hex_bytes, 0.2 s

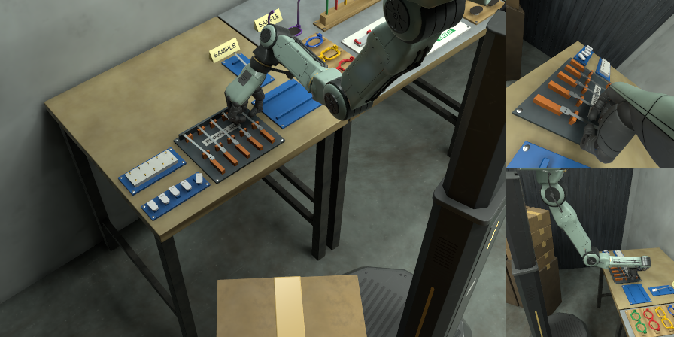R -78 1313 1349, 1 100 1, -85 2 -53, 2, tips 22 41 129, 24 72 131, 8 52 87, -14 48 79. Base. Camera 1324, -3 75 66, 100 5 0

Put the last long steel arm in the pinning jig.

8007FE7F9800800800F94800800800800800800800802815800800800800800800
